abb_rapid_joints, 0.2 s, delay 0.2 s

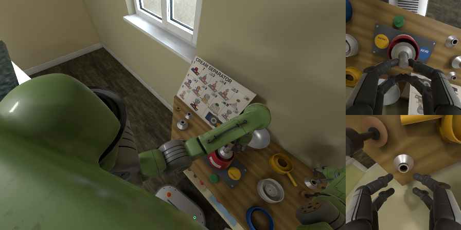R joints 25 33 18 35 151 79 88, 640 -491 827, 24 -24 -94, 70 71 0, 42, tips 18 -29 147, 18 29 147, -18 29 147, -18 -29 147. L joints -30 -7 68 52 59 -147 2, 464 -24 951, 0 0 -100, -5 100 0, 13, tips 18 15 145, 18 -14 145, -18 -6 142, -18 6 142. Torso joints 753. Base. Camera 91 41 1588, 44 34 -83, 61 -79 0
T_ROB_R: MoveAbsJ [25.1,33.4,18.1,34.6,150.5,79.5,88.4], vmax, fine, tool0;
T_ROB_R: g_MoveTo 41.9;
T_ROB_R: Set_thumb [18.4,-29.2,146.9];
T_ROB_R: Set_index [18.4,28.7,146.7];
T_ROB_R: Set_middle [-18.4,28.7,146.7];
T_ROB_R: Set_ring [-18.4,-29.0,146.7];
T_ROB_L: MoveAbsJ [-30.1,-7.0,67.6,51.7,58.8,-146.6,1.9], vmax, fine, tool0;
T_ROB_L: g_MoveTo 13.2;
T_ROB_L: Set_thumb [18.4,14.7,145.3];
T_ROB_L: Set_index [18.4,-14.5,145.2];
T_ROB_L: Set_middle [-18.4,-5.6,142.3];
T_ROB_L: Set_ring [-18.4,5.5,142.3];
Set_torso [753.4];
Set_base [0.0,0.0,0.0];

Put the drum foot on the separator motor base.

T_ROB_R: MoveAbsJ [25.1,33.5,17.9,34.5,150.5,79.4,88.4], vmax, fine, tool0;
T_ROB_R: g_MoveTo 42.5;
T_ROB_R: Set_thumb [18.4,-29.3,146.9];
T_ROB_R: Set_index [18.4,28.3,146.8];
T_ROB_R: Set_middle [-18.4,28.3,146.8];
T_ROB_R: Set_ring [-18.4,-29.3,146.8];
T_ROB_L: MoveAbsJ [-30.4,-5.7,62.7,54.2,56.8,-144.0,-7.0], vmax, fine, tool0;
T_ROB_L: g_MoveTo 0.0;
T_ROB_L: Set_thumb [18.4,0.6,138.7];
T_ROB_L: Set_index [18.4,7.3,135.2];
T_ROB_L: Set_middle [-18.4,5.9,136.4];
T_ROB_L: Set_ring [-18.4,-5.9,136.4];
Set_base [0.0,0.1,0.0];
